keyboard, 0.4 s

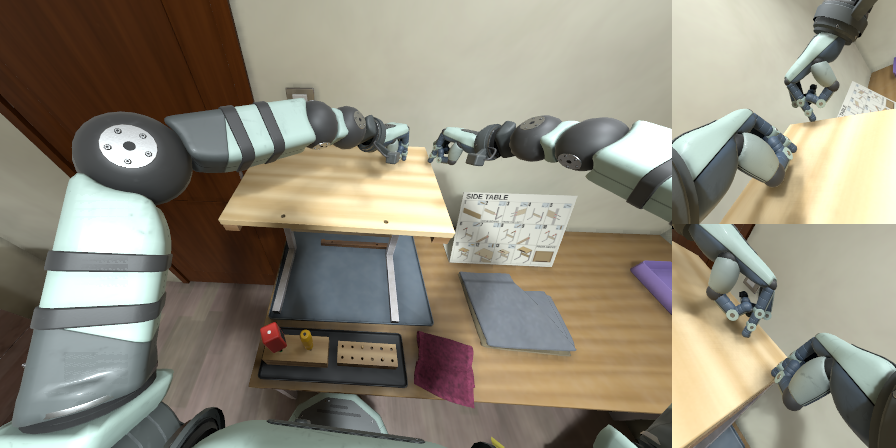R 233 300 481, -33 90 28, -28 -38 88, 0, tips 18 37 67, 14 40 104, 5 37 62, -8 34 56. L 159 293 479, 44 88 18, -59 43 -69, 0, tips 17 -37 68, 15 -40 104, 5 -37 62, -8 -34 55. Base. Head 6 48. Camera 822, 0 74 67, 100 0 0

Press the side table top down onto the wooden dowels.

R> a4 w1 L> a4 w1
